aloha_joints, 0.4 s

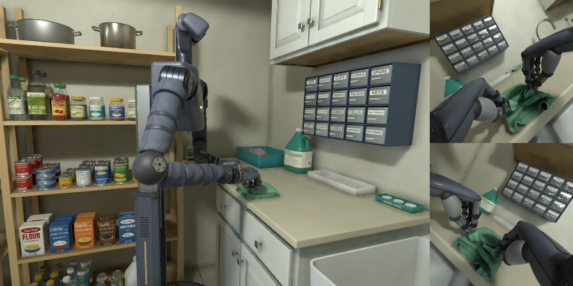R joints -8 43 -47 117 -11 -7 42, 351 -35 960, 32 52 -79, 61 53 59, 0, tips 14 38 126, 21 49 125, 4 49 127, -12 47 122, -28 49 109. L joints -3 32 -79 119 -71 -78 98, 312 55 959, 60 -11 -79, -80 -9 -59, 0, tips 13 -40 125, 21 -47 125, 3 -51 127, -12 -47 122, -28 -49 110. Torso joints 877. Base. Camera 288 -1078 1286, -9 99 -13, 100 10 1
[-0.054, 0.564, -1.371, 2.077, -1.243, -1.358, 1.716, 0.00, 0.013, -0.040, 0.125, 0.021, -0.047, 0.125, 0.003, -0.051, 0.127, -0.012, -0.047, 0.122, -0.028, -0.049, 0.110, -0.134, 0.745, -0.818, 2.050, -0.189, -0.118, 0.731, 0.00, 0.014, 0.038, 0.126, 0.021, 0.049, 0.125, 0.004, 0.049, 0.127, -0.012, 0.047, 0.122, -0.028, 0.049, 0.109, 0.877, 0.000, 0.000, 0.000]

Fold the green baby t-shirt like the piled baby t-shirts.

[-0.062, 0.556, -1.381, 2.057, -1.268, -1.361, 1.728, 0.00, 0.016, -0.048, 0.122, 0.020, -0.043, 0.123, 0.004, -0.047, 0.124, -0.012, -0.047, 0.122, -0.028, -0.049, 0.110, -0.172, 0.735, -0.793, 2.036, -0.206, -0.081, 0.722, 0.00, 0.016, 0.049, 0.123, 0.020, 0.043, 0.123, 0.004, 0.044, 0.125, -0.012, 0.047, 0.122, -0.028, 0.049, 0.109, 0.877, 0.000, 0.000, 0.000]
